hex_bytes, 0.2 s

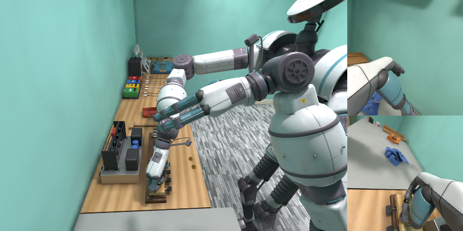R -46 686 595, 1 100 0, -49 0 -87, 5, tips 24 39 133, 27 73 136, 9 55 79. L 20 231 438, -70 56 44, 56 5 83, 119, tips 21 14 152, 30 -130 154, 6 -130 154. Base. Camera 738, 1 49 87, 100 -3 0

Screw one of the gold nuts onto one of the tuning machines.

800801806800800800FFF8107F880C80080080080080D7F4800800800800800800000800800800800800800800800800800800800
